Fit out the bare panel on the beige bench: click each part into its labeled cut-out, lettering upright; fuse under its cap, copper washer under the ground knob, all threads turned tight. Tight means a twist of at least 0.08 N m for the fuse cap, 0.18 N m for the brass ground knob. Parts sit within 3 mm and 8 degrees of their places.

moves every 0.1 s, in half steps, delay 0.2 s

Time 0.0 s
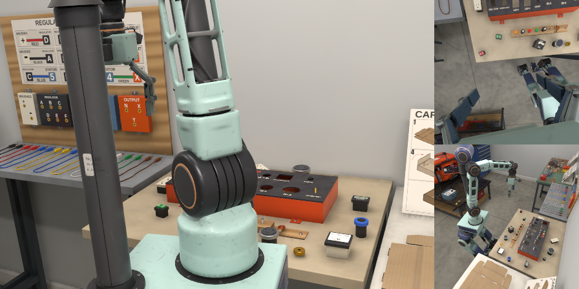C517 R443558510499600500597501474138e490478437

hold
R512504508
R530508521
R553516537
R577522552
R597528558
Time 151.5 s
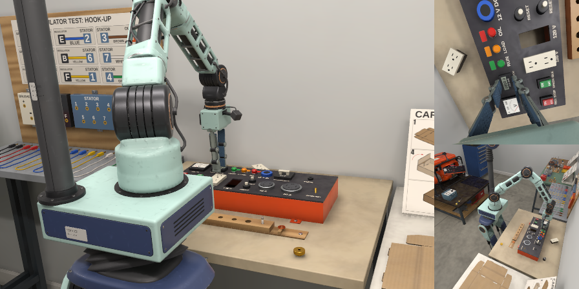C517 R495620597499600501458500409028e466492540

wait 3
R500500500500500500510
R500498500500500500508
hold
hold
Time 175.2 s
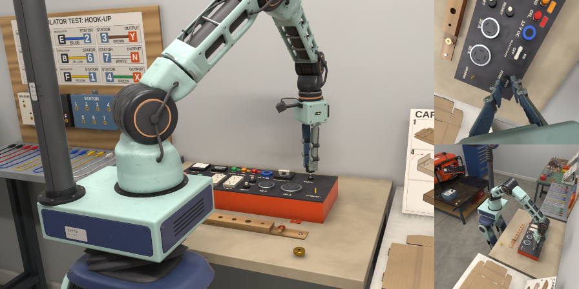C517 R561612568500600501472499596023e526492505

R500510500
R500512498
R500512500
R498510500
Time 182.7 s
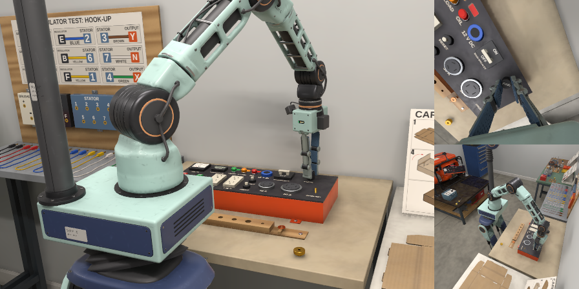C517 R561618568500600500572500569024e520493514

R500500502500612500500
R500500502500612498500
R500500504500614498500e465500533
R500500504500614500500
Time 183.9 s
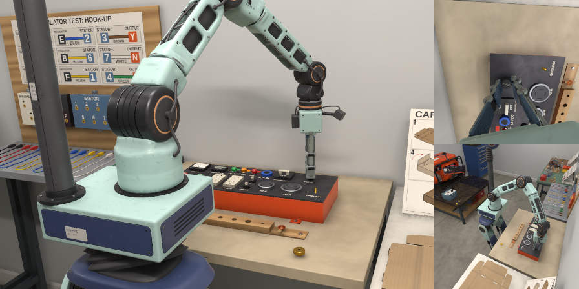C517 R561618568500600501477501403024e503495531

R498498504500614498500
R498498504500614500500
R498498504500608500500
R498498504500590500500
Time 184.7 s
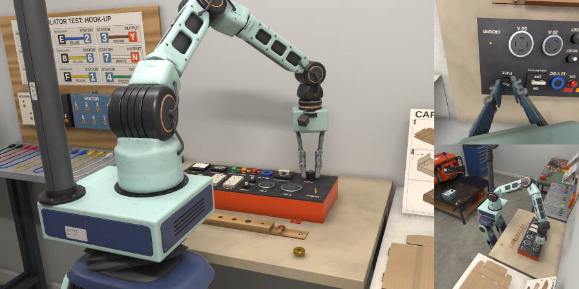C517 R562618567500600500402500518024e493501541

R500500500500500500500
hold
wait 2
R498498502500474500510
R498498504500448500509
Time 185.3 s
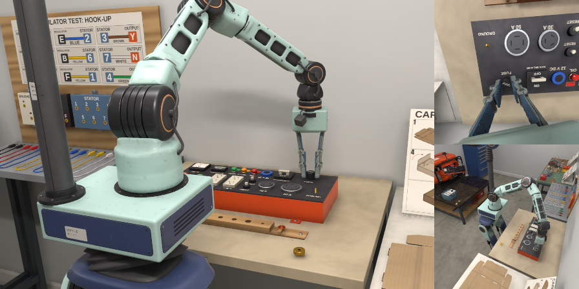C517 R562618567500600500403500524024e493501541

R498498502500420500500
R500500498500398500500
R500500498500388500500
R502500500500384500500
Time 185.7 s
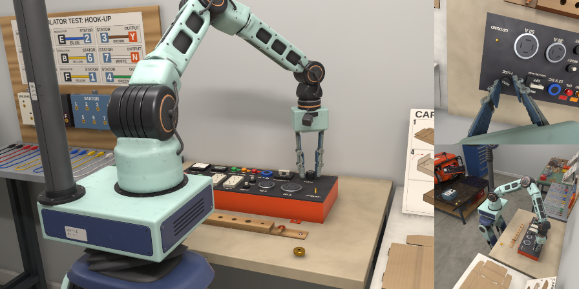C517 R561618568500600500400500498033e495499539

R500500498500386502500
R500500500500386502500
R500500500500388500500
R500500500500386500500
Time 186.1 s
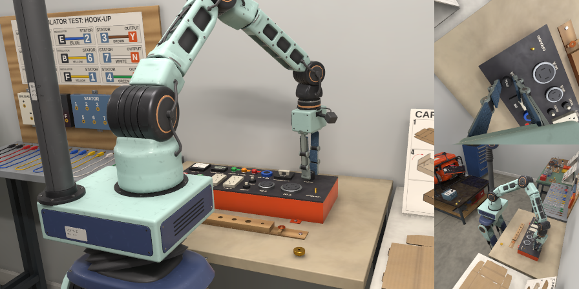C517 R561618568500600501444500417033e501496533

R500500498500386500500
R502502498500384502500
R502500500500386502500
R500500500500388500500
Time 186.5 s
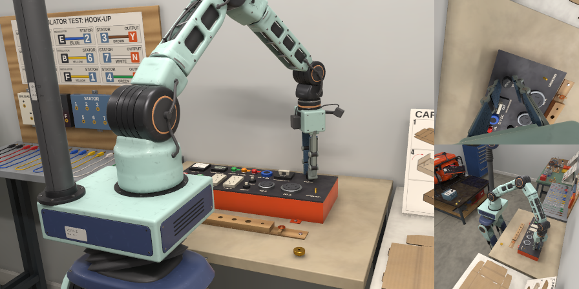C517 R561618568500600501526500403033e506493528

R500500500500386500500
R500500500500388500500
R500500500500386500500
R500500498500386500500
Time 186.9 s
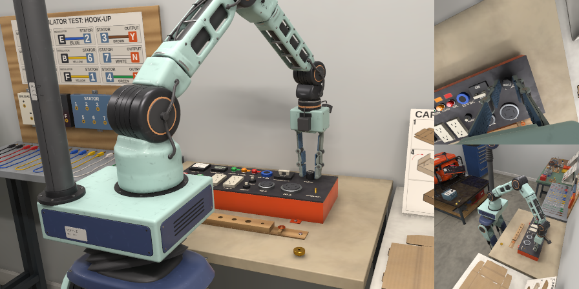C517 R561618568500600500590500456033e513492522

R500500500500386502500
R500502500500388502500
R500502500500386500500
R500500500500390500500
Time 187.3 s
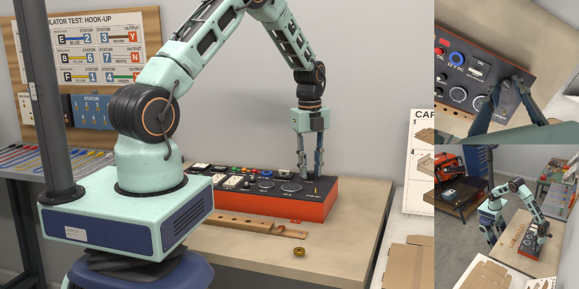C517 R561618568500600501592500539033e519492516

R500500500500410500500
R500500500500438500487
R500500498500490500500
R500500500500538500500
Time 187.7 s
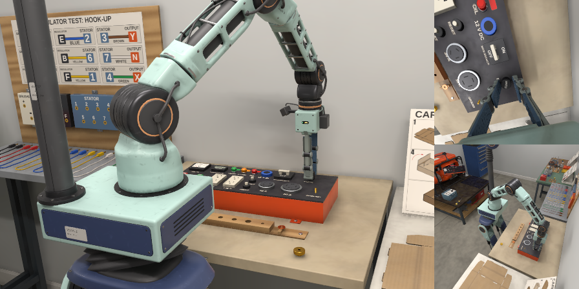C517 R561618568500600501537500593033e524494510

R500500500500578500500
R500500502500602500500
R500500502500612500493
R500500502500610500504
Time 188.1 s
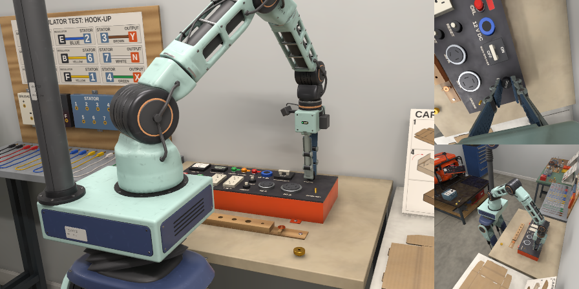C517 R561618568500600500555500584024e523493512

R500500502500580500500
R500500502500552498500
R500500502500540500500
R500500502500538500500
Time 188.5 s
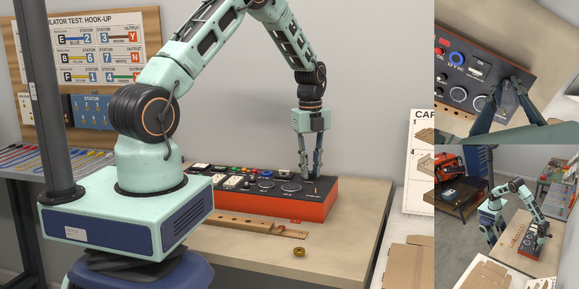C517 R561618568499600500597501524024e518493517

R500500502500538498500
R500500502500542500500
R500500502500568500500
R500500504500592498500
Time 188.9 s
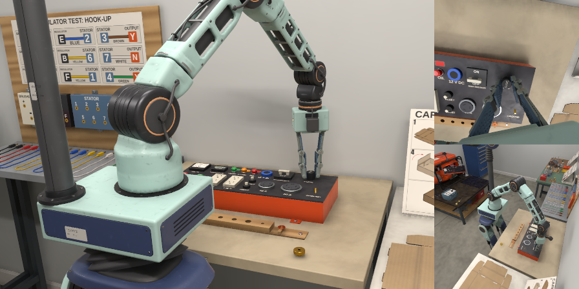C517 R561618568500600500600500494024e516492519

R500500504500580498500
R500500504500552500500
R500500504500540500500e484500514
R500500504500538498500
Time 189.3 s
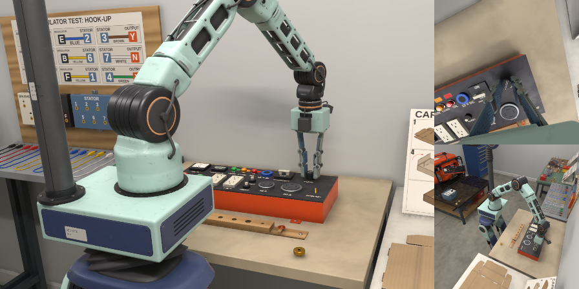C517 R561618568499600500581501442024e512493523

R500500504500536498500
R500500504500542500500
R500500504500568498500
R500500504500592498500
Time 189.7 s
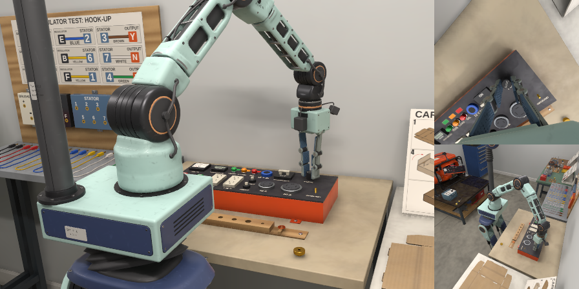C517 R561618568499600500563501422024e509493525

R500498504500578498500
R500498504500552498500
R500498504500540500500
R500498504500538500500
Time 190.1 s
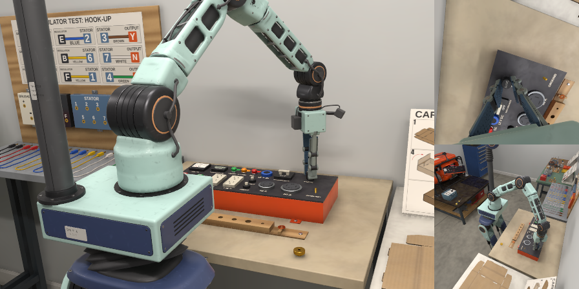C517 R561618568499600500509501400024e506494529

R500498504500536500500
R500498504500542498500
R500498504500568498500
R500498504500592500500
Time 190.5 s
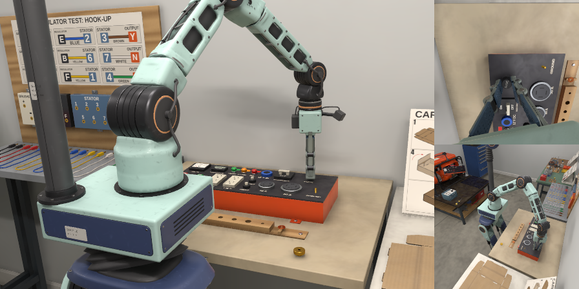C517 R561619568499600501483500402024e504495531

R500498504500580500500
R498498504500554500500
R498498504500540500500
R498498504500536500500
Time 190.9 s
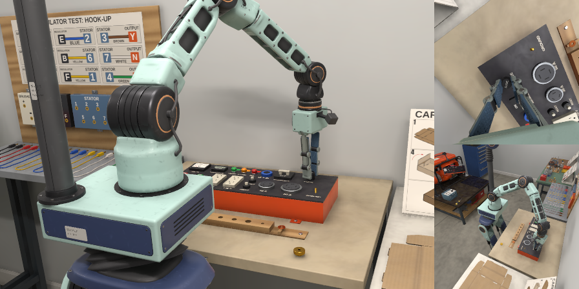C517 R561619568499600501434500425024e500496535

R498498504500536500500
R498498504500542500500
R498498504500568500500
R498498504500594500500
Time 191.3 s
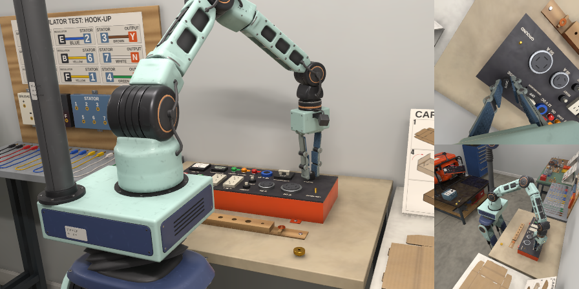C517 R561619568500600501412500452024e498498537

R498498504500588500500
R498498504500564500500
R498498504500534500500
hold
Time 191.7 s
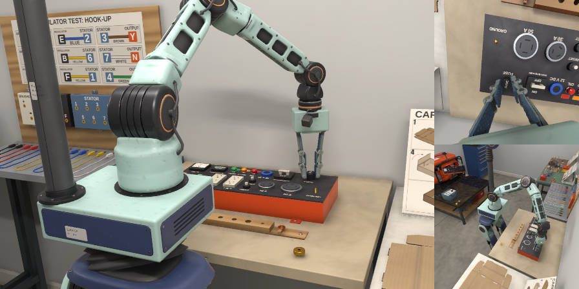C517 R562619568500600500400500508024e494500540

hold
R500500500500500500500
hold
hold
hold
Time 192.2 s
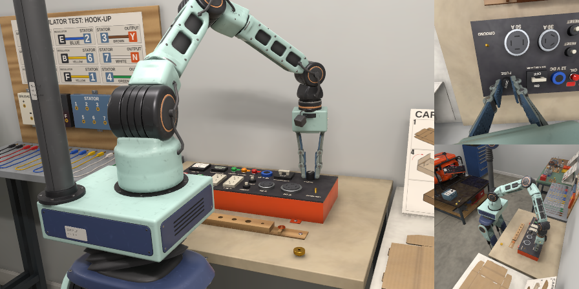C517 R562619567500600500403500524024e493501541

R498498502500474500510
R498498502500446500509
R498498502502418500500
R500500498500398500500
R500500498500388500500
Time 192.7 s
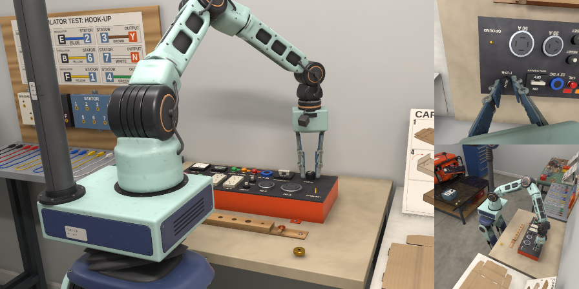C517 R561619568500600500401500512028e494500540

R500500500500386500500
R500500500500384500500
R500500500500386502500
R502500500500386500500
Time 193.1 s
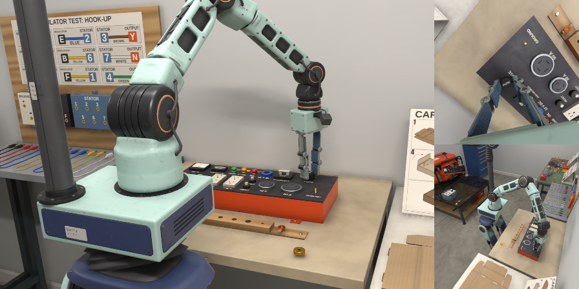C517 R561618568500600501428501431033e500496534

R502500498500388500500
R498500498500386500500
R500500500500384500500
R500500500500386500500
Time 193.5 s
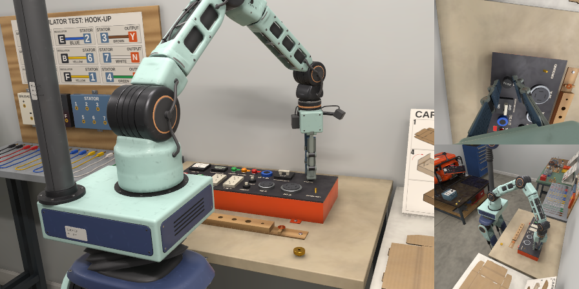C517 R561618568500600501504501400033e506494529

R500500500500388500500
R500502500498384500500
R502502500498386500500
R500502500500386502500
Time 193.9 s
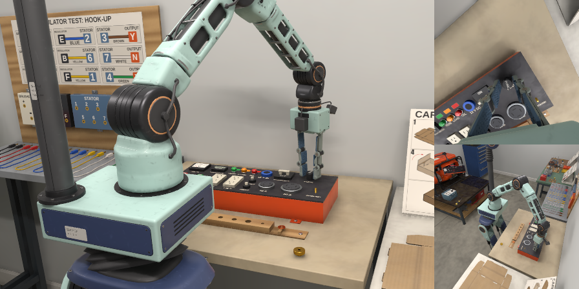C517 R561618568500600501579501439033e512492523

R500500498500386502500
R500500498500386500500
R500500500500388500500
R500500500500386500500
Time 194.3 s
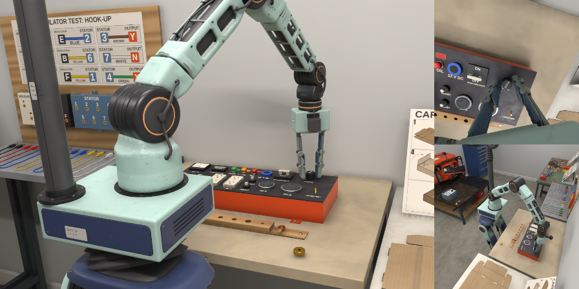C517 R561619568500600500598500520033e518493517

R502500500500390500500
R500500500500408500500
R500500500500440500487
R500500500500490502500
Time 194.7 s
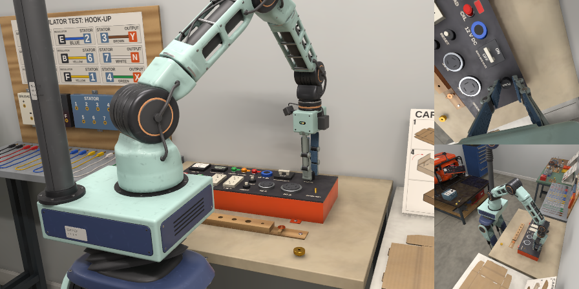C517 R561618568500600500549500587033e524494511

R500500500500538502500
R498500502502578500500
R498500502500604498493
R498500502500612500500
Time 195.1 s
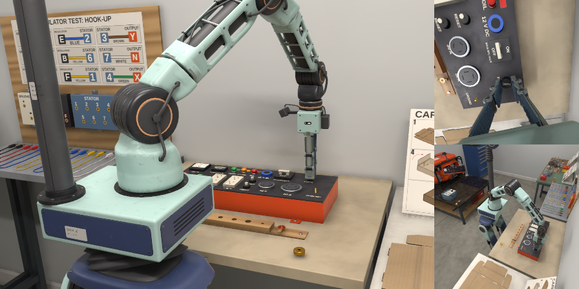C517 R561618568499600500538500592024e525494510

R500500502500614500500
R500500504500616500500
R500500504500614500500
R500500504500616500500
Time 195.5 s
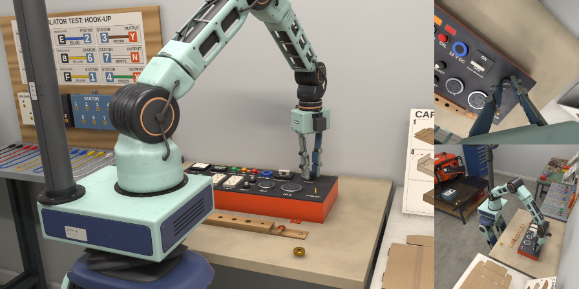C517 R561618568500600501593500536024e519493515

R500500504500614500500
R500500504500612500500
R500500504500614500500
R500500504500616500500
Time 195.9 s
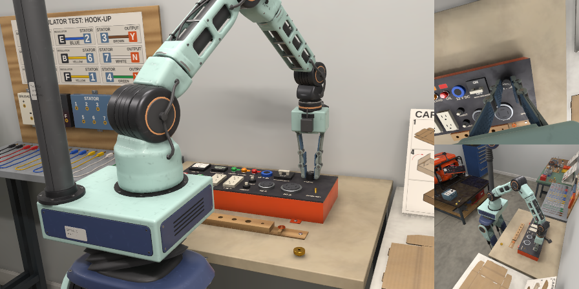C517 R561619567499600501588501452023e513492521

R500500504500616500500
R500498504500614500500
R500498504500614498500
R500498504500614498500e465512533
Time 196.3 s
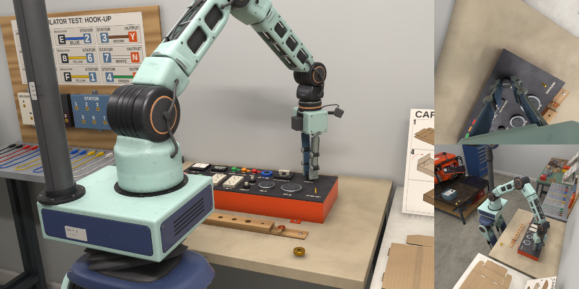C517 R561619568499600501521501402023e507493527

R500498502500614500500
R500498502500614500500
R500498502500614498500
R498498502500616500500
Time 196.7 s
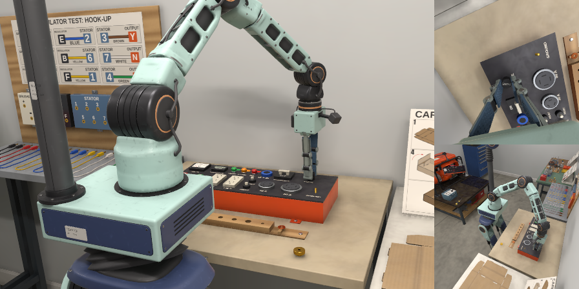C517 R561619568499600501439500420024e501496534

R498498502500612500500
R498498502500590500500
R498498502500566500500
R498498502500536500500
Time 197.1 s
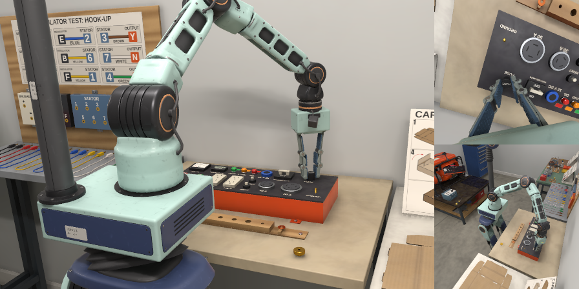C517 R561619568499600501402500483024e496499539

hold
hold
R496498500500502500510
R496500500500502500508
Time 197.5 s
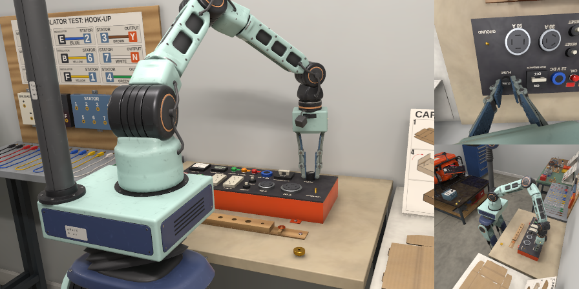C517 R562619568500600501402500522024e494501541

hold
hold
R500498498
R500488498
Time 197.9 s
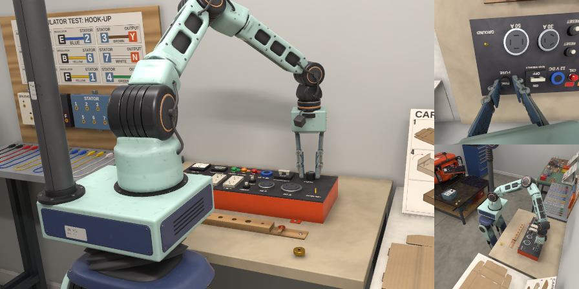C517 R561619568500600501403500523032e493501541

R500470498
R498454496500494500492
R489456476498460500500
R477468453498424500500
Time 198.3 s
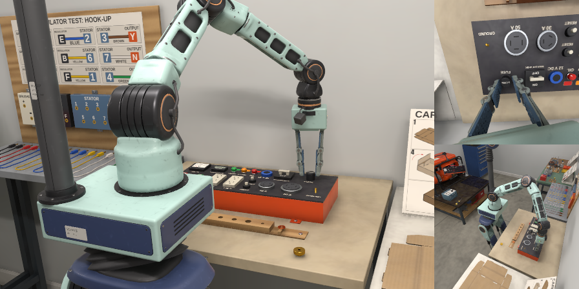C517 R561616568500600501403500523032e493499540

R471488443500406500500
R471502441500400500500
R471512441498398502500
R469514439498398502500
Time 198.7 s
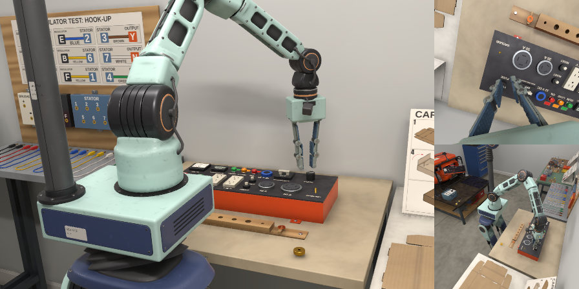C517 R558609561500600501401500485024e491488532

R469516441500398500500
R469516441500398500500
R469514441498398502500
R469514439498396502500
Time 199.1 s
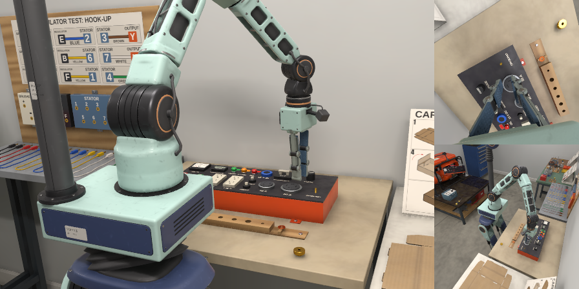C517 R551612548500600501439501420024e494480520

R469516439500396500500
R469518439500398500500
R469520441498398500500
R469524443498400500500
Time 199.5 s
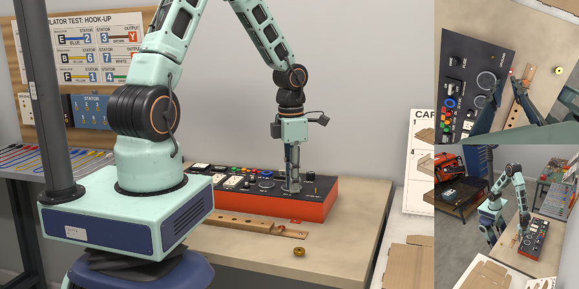C517 R544615536500600501513501401024e498474509

R473534451498414502500
R479540460500432502500
R489536476500460502500
R494528490500484500500
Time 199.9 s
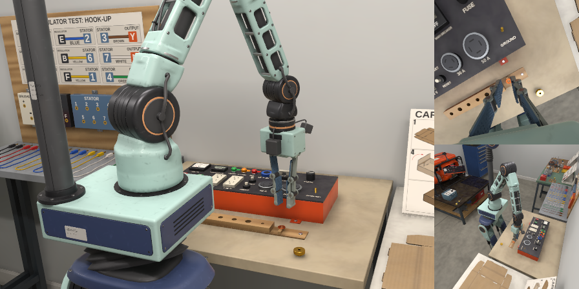C517 R536621522501600501581500441024e503473501

R498518500
R500510500
R500504500
R500502500
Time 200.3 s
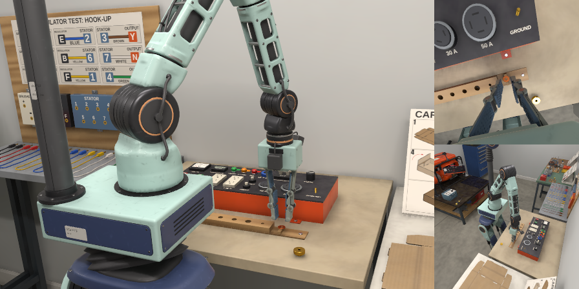C517 R535627519500600501591500458024e509476501

hold
hold
R508510514
R513520528
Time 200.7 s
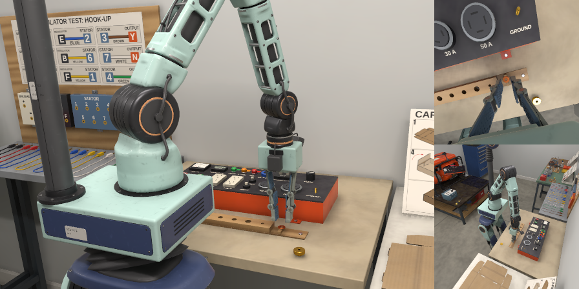C517 R535628519500600501591500458024e509476501

R509528524
R504530508500498500500
R498518492
R494506484
